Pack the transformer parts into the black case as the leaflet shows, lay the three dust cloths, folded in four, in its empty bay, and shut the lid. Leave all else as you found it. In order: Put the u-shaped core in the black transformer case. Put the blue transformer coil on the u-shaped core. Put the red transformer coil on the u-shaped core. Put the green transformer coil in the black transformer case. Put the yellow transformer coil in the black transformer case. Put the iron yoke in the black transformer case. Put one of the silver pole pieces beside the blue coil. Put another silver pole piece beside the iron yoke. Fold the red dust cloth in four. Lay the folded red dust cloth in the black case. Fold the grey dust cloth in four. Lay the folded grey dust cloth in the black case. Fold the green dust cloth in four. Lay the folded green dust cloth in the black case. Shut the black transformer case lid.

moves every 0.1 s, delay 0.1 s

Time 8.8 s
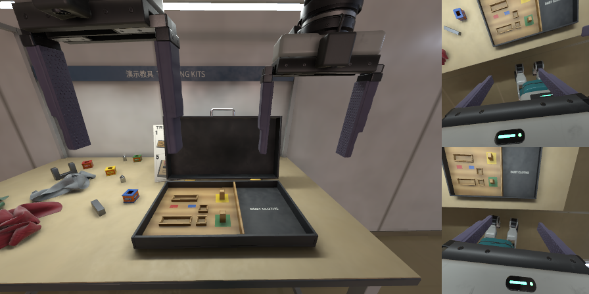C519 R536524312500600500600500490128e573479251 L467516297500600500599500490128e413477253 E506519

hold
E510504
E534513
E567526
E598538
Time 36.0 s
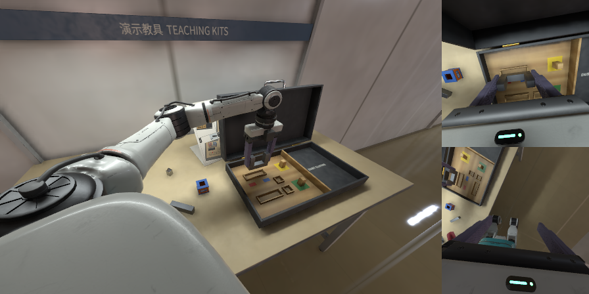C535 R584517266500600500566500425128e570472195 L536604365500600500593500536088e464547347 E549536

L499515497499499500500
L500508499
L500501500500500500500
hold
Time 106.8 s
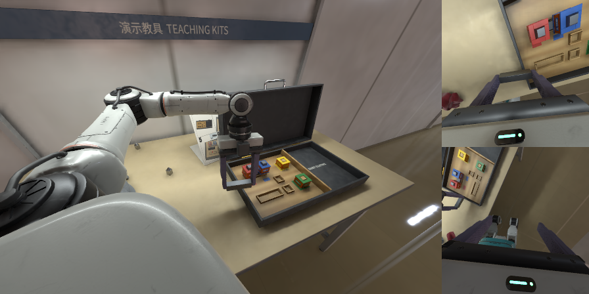C535 R584516266500600500566500425128e570472196 L519599333503598479598501520088e443535346 E549536

L539503504501492499500
L537507505501494499500
L534511505500495500500
L529513505500496500500e526500499
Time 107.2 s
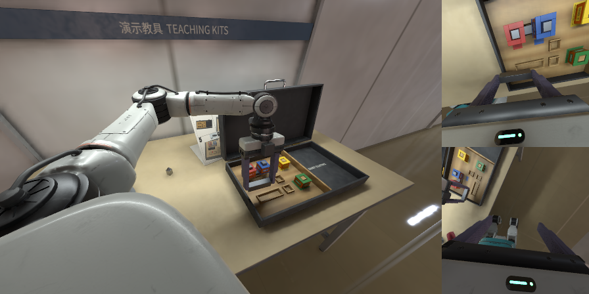C535 R584516266500600500566500425128e570472196 L536601335506598480595501531087e458536347 E549536

L522511504501497499500e519502499
L516508502e513504499
L508505501e507500499
Le502500500
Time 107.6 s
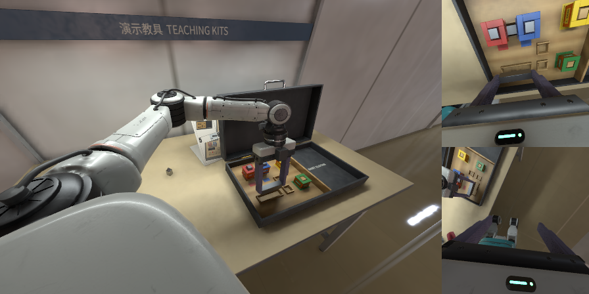C535 R584517266500600500566500425128e570472196 L545607336507598480594500535087e465537347 E549535

hold
hold
hold
hold
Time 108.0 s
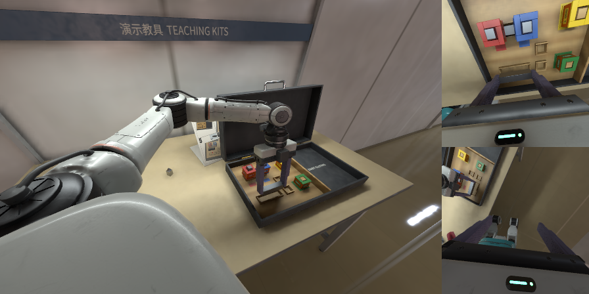C535 R584517266500600500566500425128e570472195 L545608337507598481594500535087e465538347 E549536

L499502498
L499506496
L500508496
L500507498
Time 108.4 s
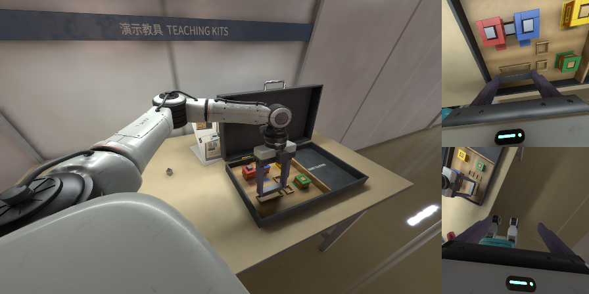C535 R584517266500600500566500425128e570472195 L545610335507598480594500535087e465539347 E549536

L500504500
hold
hold
L500499500
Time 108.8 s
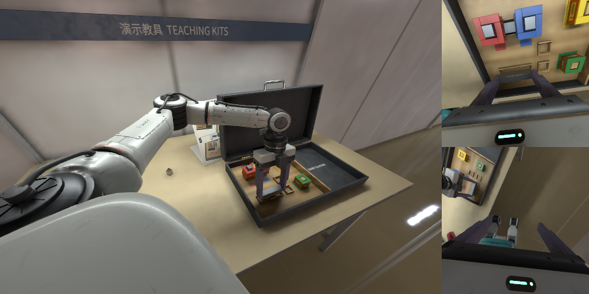C535 R584517266500600500566500425128e570472195 L545611335507598481594500535087e465539347 E549536

hold
L500501500
L500502500
L500503500
L500503500
L500503499
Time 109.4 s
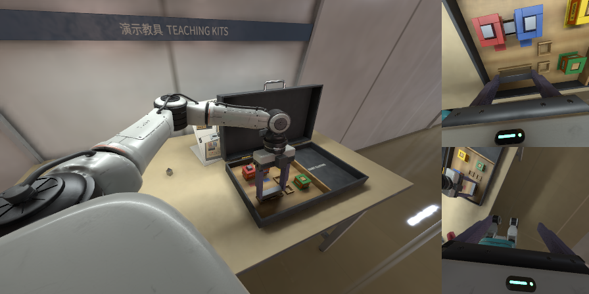C535 R584517266500600500566500425128e570472195 L545613335507598481594500535087e465540347 E549536

L500503499
L500503500
L500503500
L499503500
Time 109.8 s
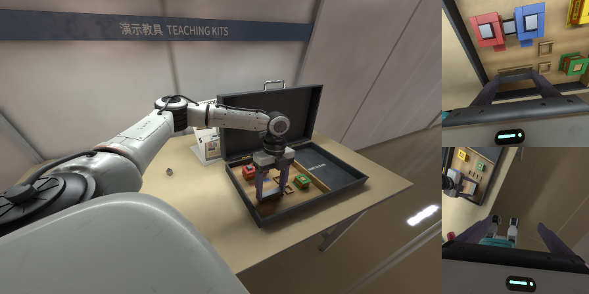C535 R584517266500600500566500425128e570472195 L545614335507598481594500535087e465541347 E549536

L499504499
L499506499
L500498500
L499495499
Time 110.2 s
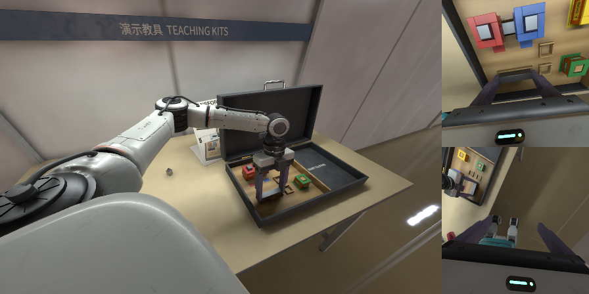C535 R584517266500600500566500425128e570472195 L545616336507598481594500534087e465541347 E549536

hold
hold
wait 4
L499500500
hold
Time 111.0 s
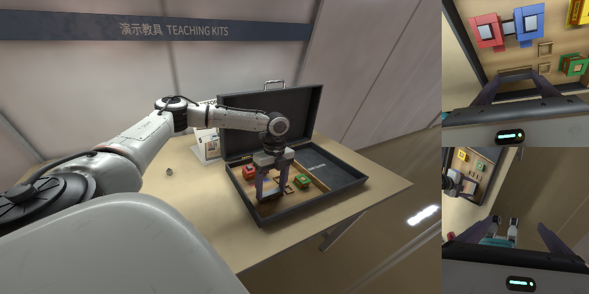C535 R584517266500600500566500425128e570472195 L545615336508598481594500534087e465541347 E549536

L500501500
L500502500
L500502500
L499502500
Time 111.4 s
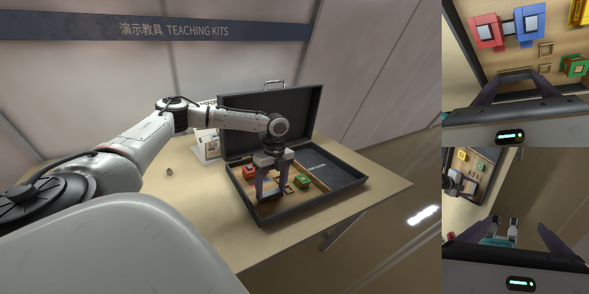C535 R584517266500600500566500425128e570472195 L545616336507598480594500535087e465541347 E549536

L499502500
hold
L500499500
hold
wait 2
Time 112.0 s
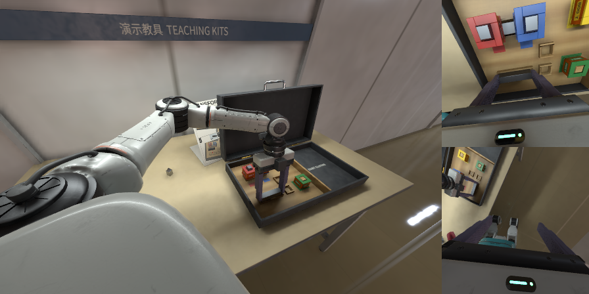C535 R584517266500600500566500425128e570472195 L545616336507598480594500535087e465541347 E549536

hold
hold
L500500500500500500510
hold
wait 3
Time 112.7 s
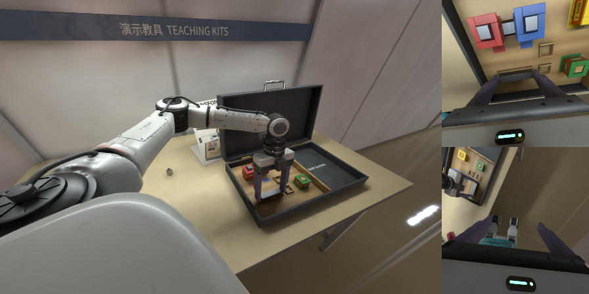C535 R584517266500600500566500425128e570472195 L545616336507598480594500535097e466541347 E549536

hold
L499493500
L499485501
L500481501
L500482501
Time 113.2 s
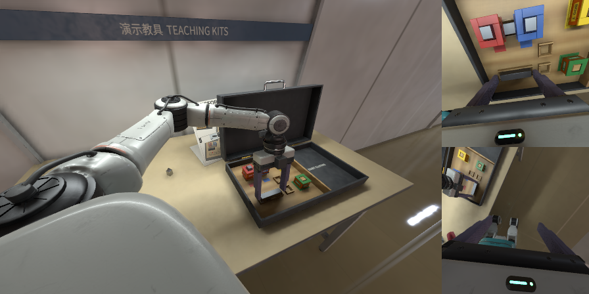C535 R584517266500600500566500425128e570472195 L545612336507598481594500535097e465539347 E549536

L500490501
hold
L500500500
hold
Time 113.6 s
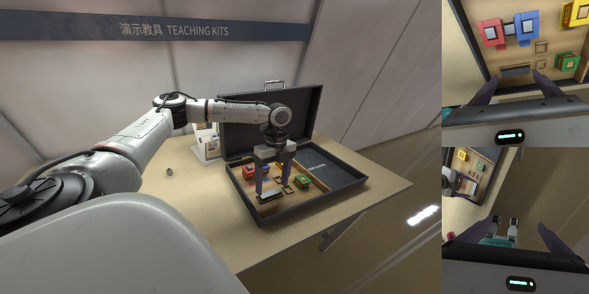C535 R584517266500600500566500425128e570472195 L545608336507598480594500535097e465539347 E549536

L498499500500499500460
L491494500501498500460
L481488500502497501460
L469484501503495501460
L460483502503493502474
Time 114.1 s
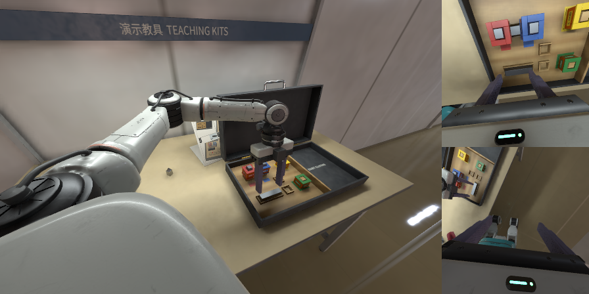C535 R584517266500600500566500425128e570472195 L539604336507598483592500538057e456536347 E549536

L455488503503492502500
L453495505502491502500
L453499507502491502500
L453500508502491503500
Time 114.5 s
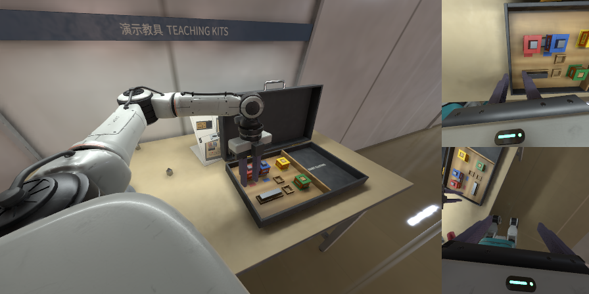C535 R584517266500600500566500425128e570472195 L519600338507599489587499550037e436536345 E549536

L453500509502490503500
L453500511502490502500
L453501513502491502500
L454501513502491503500
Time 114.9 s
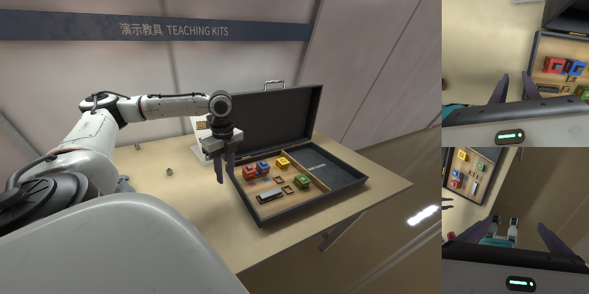C535 R584517266500600500566500425128e570472195 L498600343506600493578499562037e417538337 E549536

L454500514502491503500
L454500515502491502500
L455501516502490502500
L456501518501491503500e476506476
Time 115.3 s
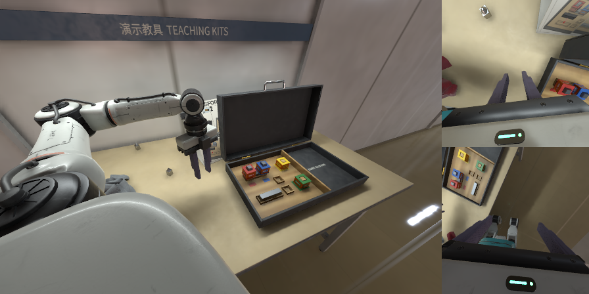C535 R584517266500600500566500425128e570472195 L477600349504600497568499573037e402540326 E549536

L457503519501492502500e479507477
L457507520501492502500e482507478
L458510521501492502500
L461512522501492501500
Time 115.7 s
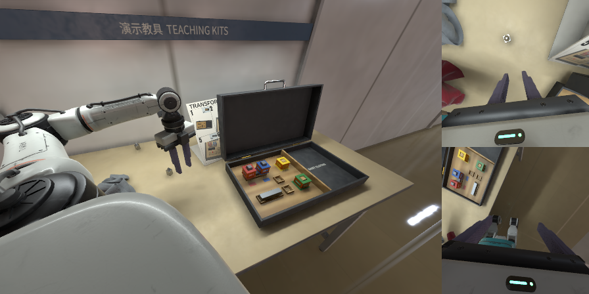C535 R584517266500600500566500425128e570472195 L458602357502600499558500581037e394543316 E549536

L464513522501493501500
L469511520501494501500
L476509517501496501500
L482507513501497501500
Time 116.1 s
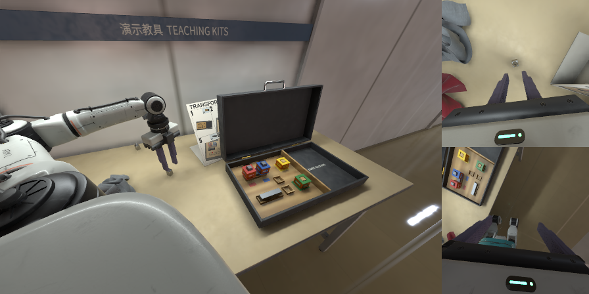C535 R584517266500600500566500425128e570472195 L443608366501600499550500587037e391542312 E549536

L490504507
L497501501500499501500
hold
L501500500
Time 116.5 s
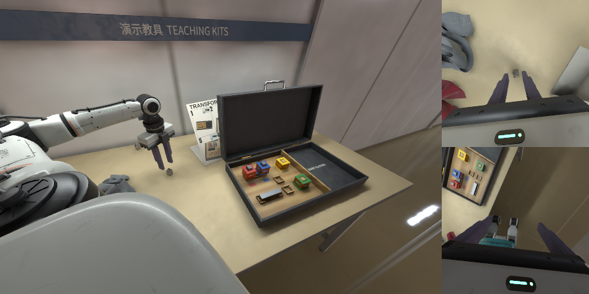C535 R584517266500600500566500425128e570472195 L439609369500600500548500588037e390542312 E549536

hold
hold
L503506499500499500500
L505513499e501503501
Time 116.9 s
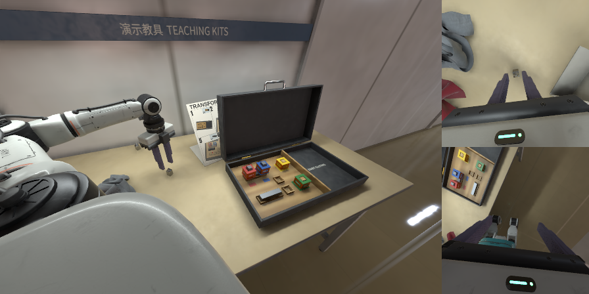C535 R584517266500600500566500425128e570472195 L440610369500600500547500588037e391542312 E549536

L504516499
L501516500
L500516500
L500515500
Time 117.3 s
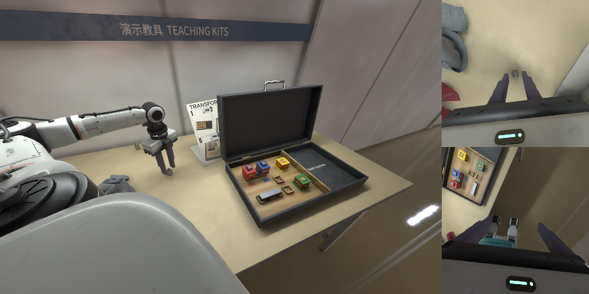C535 R584517266500600500566500425128e570472195 L441617369500600500547500588037e391543313 E549536

L500509500
hold
hold
L500500500500500500493
hold
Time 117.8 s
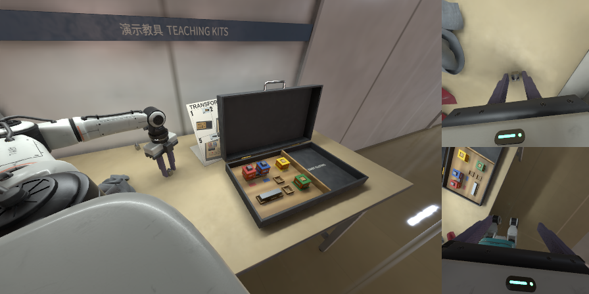C535 R584517266500600500566500425128e570472195 L441620369500600500547500588037e391543313 E549536

hold
L500500500500500500493
hold
L500500500500500500493
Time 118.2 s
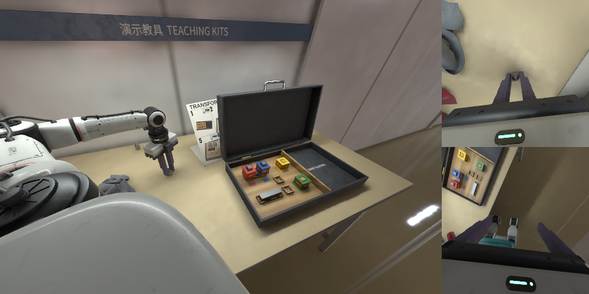C535 R584517266500600500566500425128e570472195 L441620369500600500547500588023e391543313 E549536

hold
L500500500500500500493
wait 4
L501488500
L503476499
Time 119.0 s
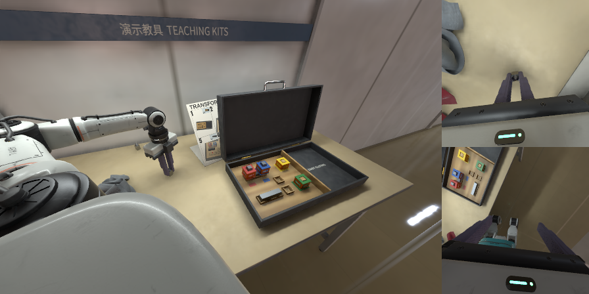C535 R584517266500600500566500425128e570472195 L441618369500600500547500588019e391542313 E549536

L510468495500502500500
L518465491500506500500
L530472487500508500500
L540482485500508500500e514501518
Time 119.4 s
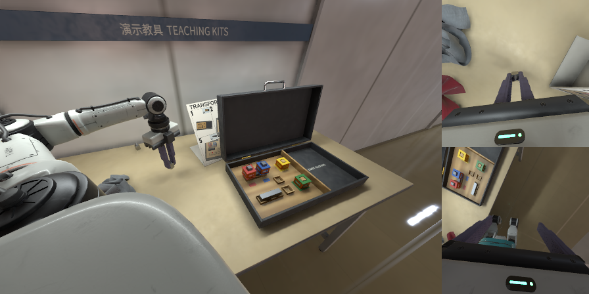C535 R584517266500600500566500425128e570472195 L449604365500600500553500585019e393542315 E549536

L544488484500508500500
L545491484499508500500
L545494485499508499500
L546495486500508499500
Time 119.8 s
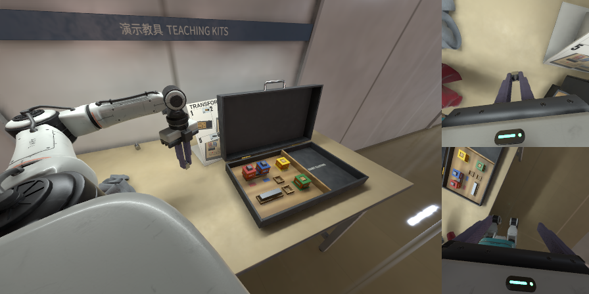C535 R584517266500600500566500425128e570472195 L469600358500600500563500577019e402540326 E549536

L547495487500508499500
L547495488500509500500
L546496489500509500500
L547497489500508499500
